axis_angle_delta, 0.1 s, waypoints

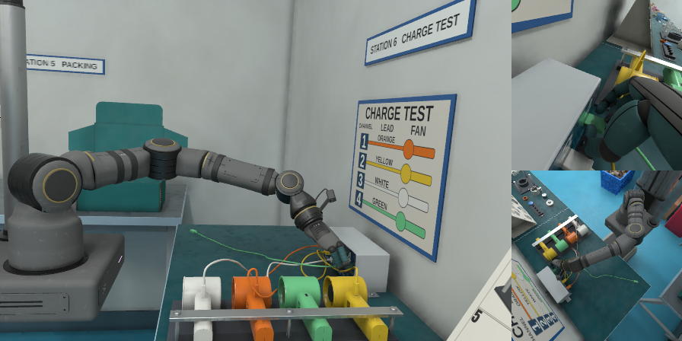R 666 -29 41, 52 -1 -85, -2 -100 0, 10, tips 15 24 90, 15 57 91, 5 36 62. Base. Camera 345 -799 356, 15 98 -14, 99 -14 5

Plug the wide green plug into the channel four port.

position: -0.2 0.2 0.0; rotation: -0.36 0.23 -0.91 0.3; gripper: 1.4; thumb: 0.1 -0.5 0.1; index: 0.0 -0.1 0.0; middle: 0.0 0.0 0.1
base: 0.0 0.0 0.0
